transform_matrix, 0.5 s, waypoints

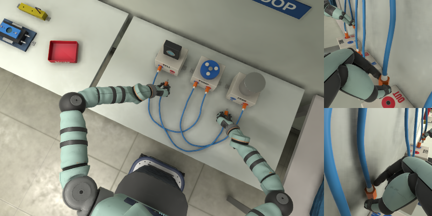R 596 -170 13, 73 -10 -67, 1 99 -14, 16, tips 9 19 104, 13 58 105, 5 37 56. L 599 165 60, 75 8 -65, 1 99 14, 5, tips 14 -27 104, 13 -51 106, 6 -38 52. Base. Camera 287 47 1214, 17 7 -98, 41 -91 0
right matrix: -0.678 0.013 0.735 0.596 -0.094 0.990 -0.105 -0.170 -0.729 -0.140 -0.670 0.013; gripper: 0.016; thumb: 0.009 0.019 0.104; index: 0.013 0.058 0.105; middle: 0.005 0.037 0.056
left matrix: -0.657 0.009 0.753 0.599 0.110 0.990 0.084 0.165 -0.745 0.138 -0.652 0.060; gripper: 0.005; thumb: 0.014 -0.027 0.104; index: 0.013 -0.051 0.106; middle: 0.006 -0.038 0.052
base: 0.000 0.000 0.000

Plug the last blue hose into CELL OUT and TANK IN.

right matrix: -0.678 0.013 0.735 0.592 -0.094 0.990 -0.105 -0.170 -0.729 -0.140 -0.670 0.020; gripper: 0.017; thumb: 0.012 0.018 0.104; index: 0.012 0.060 0.105; middle: 0.005 0.036 0.062
left matrix: -0.658 0.009 0.753 0.599 0.110 0.990 0.084 0.165 -0.745 0.138 -0.652 0.060; gripper: 0.000; thumb: 0.014 -0.035 0.102; index: 0.014 -0.043 0.103
